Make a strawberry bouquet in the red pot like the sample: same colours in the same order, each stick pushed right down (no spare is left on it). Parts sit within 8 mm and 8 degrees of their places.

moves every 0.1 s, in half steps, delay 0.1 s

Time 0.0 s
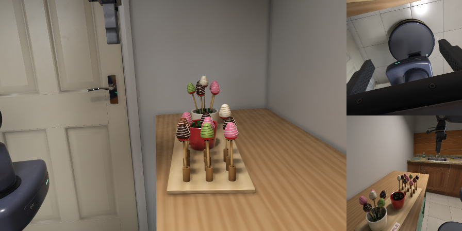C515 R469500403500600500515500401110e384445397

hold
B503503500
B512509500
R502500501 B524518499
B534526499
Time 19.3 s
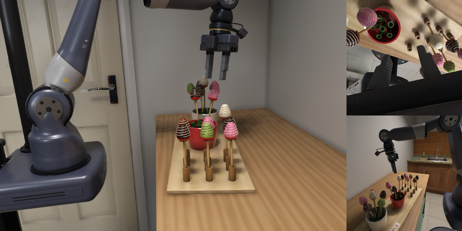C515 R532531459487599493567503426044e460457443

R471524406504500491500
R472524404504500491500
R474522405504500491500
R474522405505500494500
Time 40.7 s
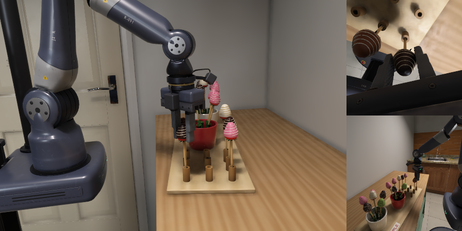C515 R504561414500600500567500426033e440449427

R500500500501500498497
R500500500
R498494499
R497472500
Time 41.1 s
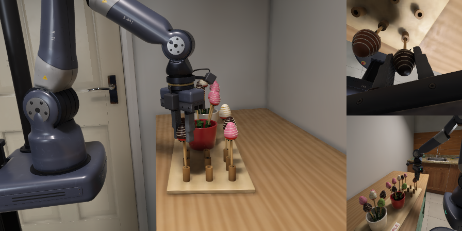C515 R504561414501600501567500426032e439449427

R499444502
R502414501
R505396504
R515392514
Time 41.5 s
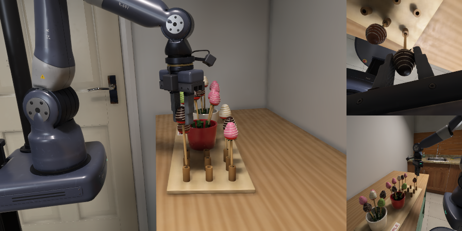C515 R505546415501600501567500426032e433447428

R529400524
R549426542
R561452561
R553474585507500498500
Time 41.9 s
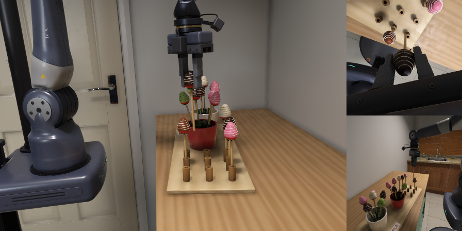C515 R513527422501600500567500426032e430446430

R535482604515500494500
R506490612522500491500
R487502613526500489500
R484528601523500490500
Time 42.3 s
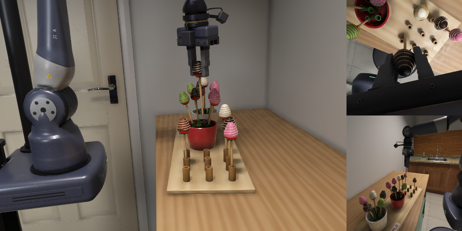C515 R518524445505599511567505426032e433447432

R489552582519500492500
R496556552
R500546523504500498500
R501528508
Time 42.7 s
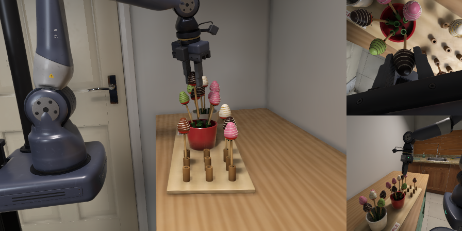C515 R516534460509597521568510427032e432447434

hold
hold
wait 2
R500504500503498502500
R502514501505498506500
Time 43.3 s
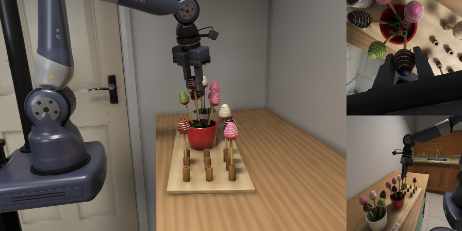C515 R516536460510597522568510427032e433447434

R503530502
R504542508
R504550511
R504548511
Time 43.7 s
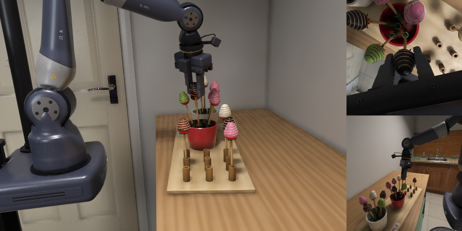C515 R517542462507597524568513428032e438448435

R502536507
R499524504
R499510502
R500504500
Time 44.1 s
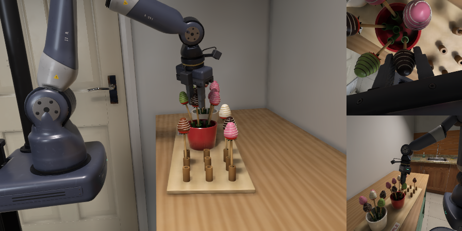C515 R518551464507597524568513428032e442449436

hold
hold
R500500500
hold
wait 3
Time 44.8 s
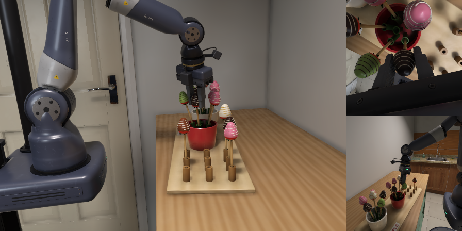C515 R518550464507597524568513428032e442449436

hold
hold
hold
R498500499500500500515
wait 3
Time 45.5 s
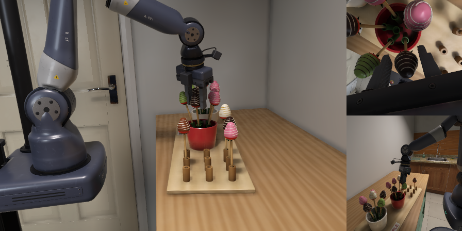C515 R518551464507597524568513428047e442449436

hold
R498486496
R496470492
R494448485
R493428480499500502500
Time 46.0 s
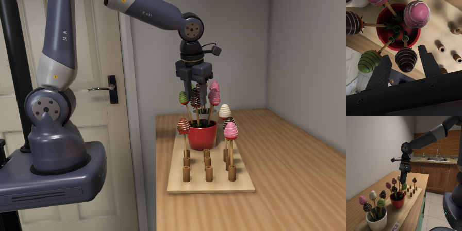C515 R517546463507597524568513428047e441449435

R503428472496500502500
R518446463490500503497
R538472453484500505500
R558494443477500508500
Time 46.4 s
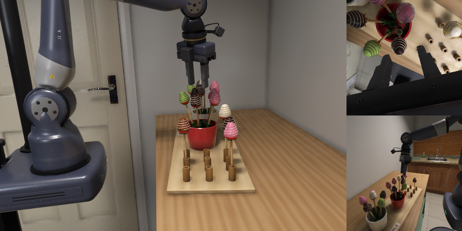C515 R520533456505598519568510427044e436448434

R566512439477500508500
R565526441478500506500
R546530455484500505500
R528528473492500501500
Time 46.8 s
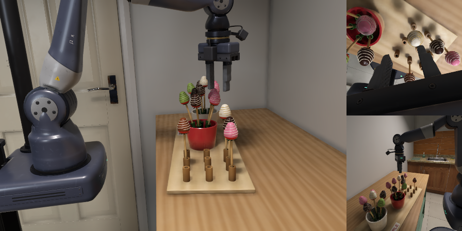C515 R533536444500600503567502426044e451452434

R511520488
R501508496498500499500
hold
R497498500
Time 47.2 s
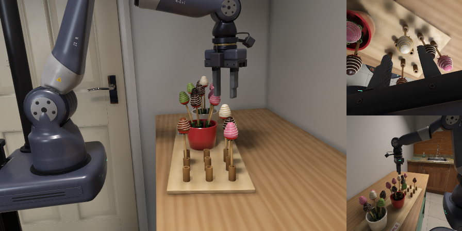C515 R536540441500600500567500426044e456454434

hold
hold
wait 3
R497518498500500500497
R497540498
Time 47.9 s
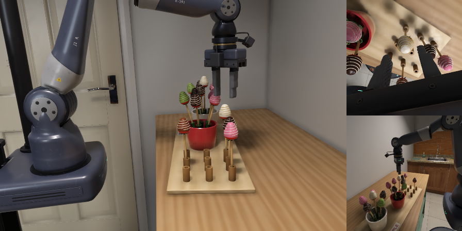C515 R536540441500600500567500426043e456454434

R498558499500500500497
R498564499
R498550499
R498530499
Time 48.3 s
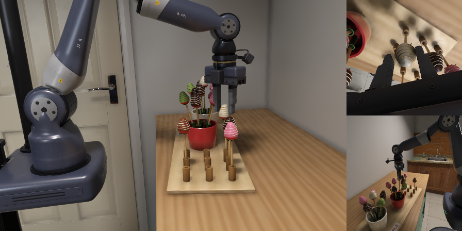C515 R536553441499600500567500426038e459456435

R498512499
R498502499
hold
R498498499500500500497
hold
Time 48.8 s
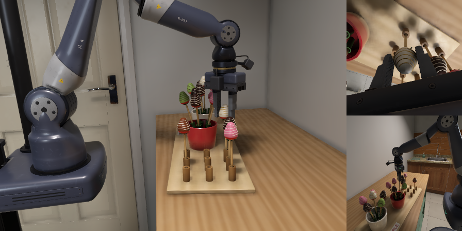C515 R536555441500600500567500426038e461457435

R498498499500500500497
hold
R498500499501500498497
hold
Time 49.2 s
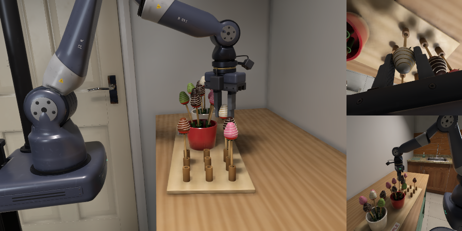C515 R536555441499600500567500426033e461457435

hold
hold
R500486500
R500462500
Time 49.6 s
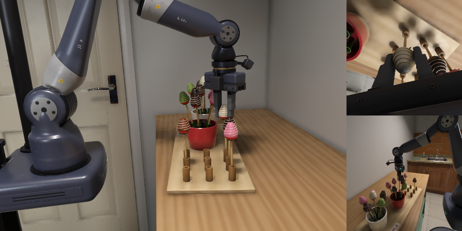C515 R536555441500600500567500426032e461457435

R498432499
R496408499
R495394504
R490394510
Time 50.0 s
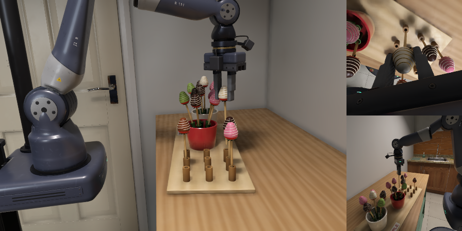C515 R535539441500600500567500426032e456454434

R483396520
R477400528
R469408542
R462424557
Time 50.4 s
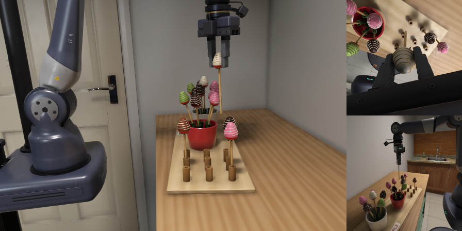C515 R532517446500600500567500426032e448451435

R462444574
R469474587
R476506592
R481540581
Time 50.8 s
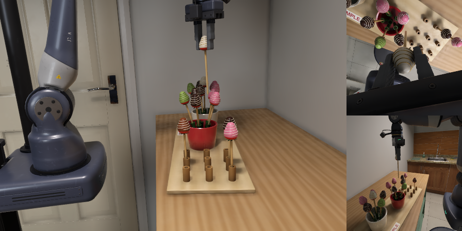C515 R524507464500600500567499426032e443450438

R488566559
R494586531502498501500
R497582510
R497562500
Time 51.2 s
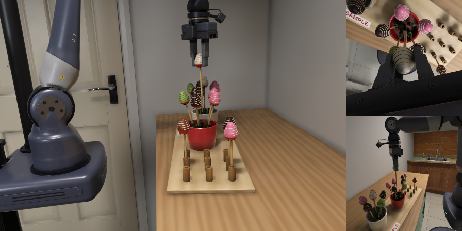C515 R522523475500600500568500427032e444450442

R498534499
R500514497
hold
hold
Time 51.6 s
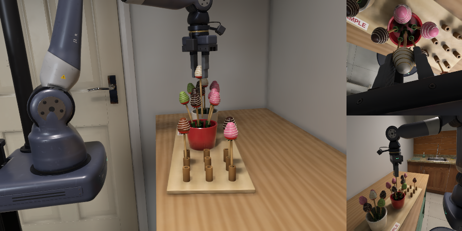C515 R522530475500600500568500427032e446451443

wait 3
R500498497
hold
R500498497
hold
hold
R497504498502502504500
R498514496505502506500
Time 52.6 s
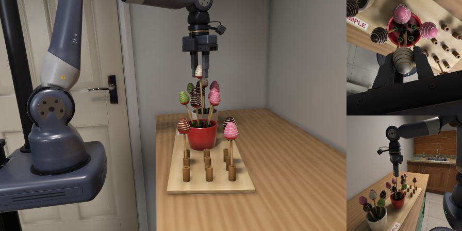C515 R522530475499600500568501427032e446451443

R498532496
R497546498
R498552499
R500550500
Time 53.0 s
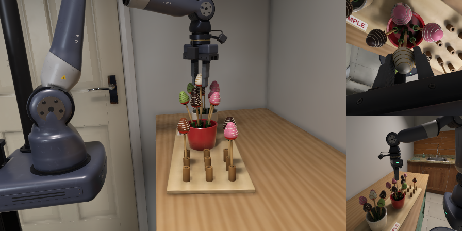C515 R522538474497600502567504426032e448452443

R498538499
R498524499
R500510497
hold
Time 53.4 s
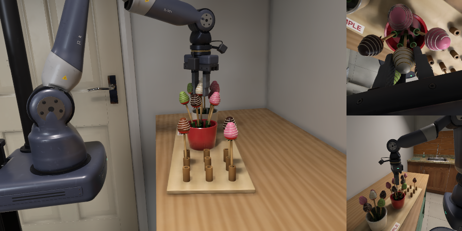C515 R522544474497600503567504426032e451453444

hold
hold
R498500499500500500500
hold
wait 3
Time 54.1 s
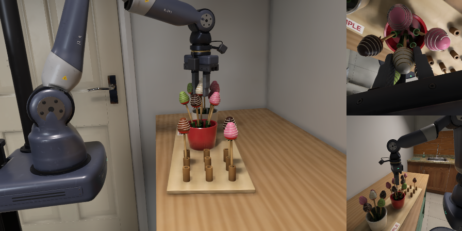C515 R522544474497600502567504426032e450453444

hold
hold
hold
R498498499500500500515
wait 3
R500496497
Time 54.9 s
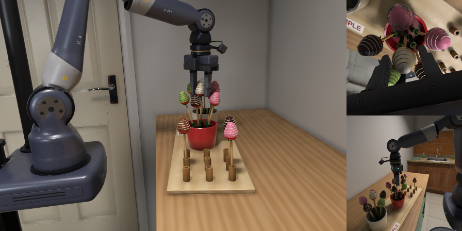C515 R522544474497600502567504426047e450453444

R500478497
R498456499500500503500
R497428498
R490412493
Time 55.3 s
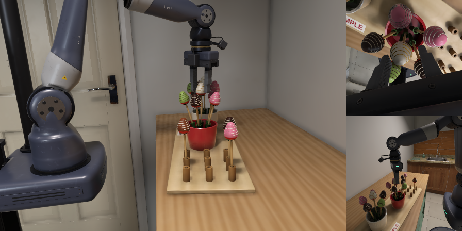C515 R522540474496600502567504426047e449452444

R470412483
R452426471500498500540
R439440464500498500540
R436454462500500500540
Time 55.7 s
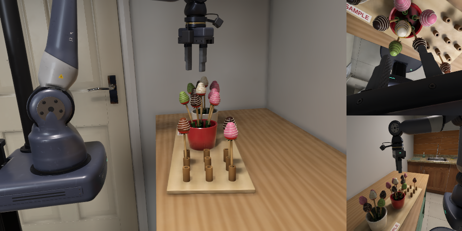C515 R516522471496600503568505426048e440449440

R448474469500500500540
R466488479500500500540
R483496490499500502534
hold
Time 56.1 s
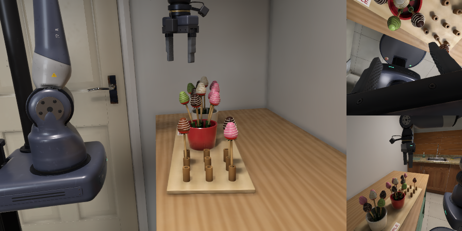C515 R505515464497600503568504427085e428446435

hold
hold
R498500499
hold
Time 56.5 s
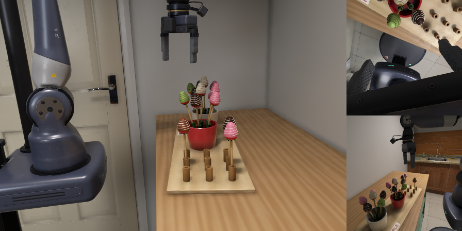C515 R505515464496600502568504427110e428446435

hold
hold
hold
hold
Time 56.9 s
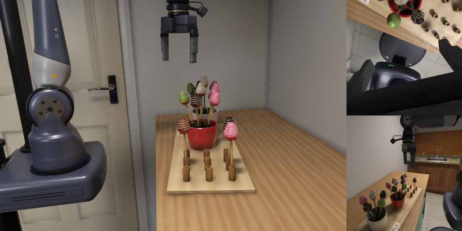C515 R505515464496600502568504427110e427446435

hold
hold
hold
hold
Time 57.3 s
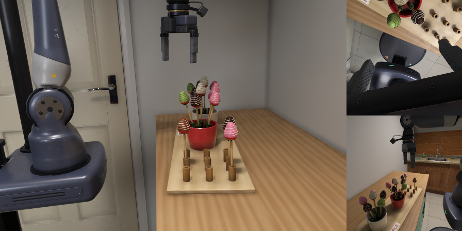C515 R505515464496600502568504427110e427446435

done
